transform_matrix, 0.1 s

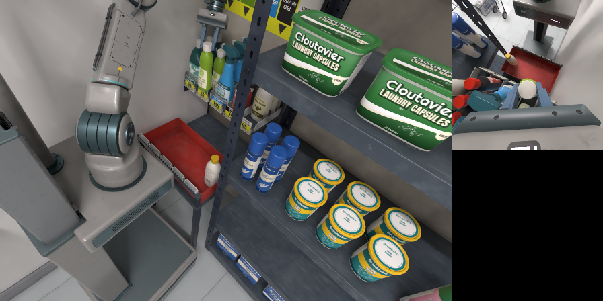R 573 118 564, -41 -19 -89, -41 91 -1, 34. Base. Camera -127 -469 1000, 58 33 -75, 63 -77 14
matrix: -0.815 -0.413 -0.407 0.573 -0.367 0.911 -0.191 0.118 0.449 -0.006 -0.893 0.564; gripper: 0.034
base: 0.000 0.000 0.000

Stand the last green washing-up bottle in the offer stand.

matrix: -0.816 -0.413 -0.405 0.599 -0.367 0.911 -0.189 0.131 0.447 -0.006 -0.895 0.566; gripper: 0.000
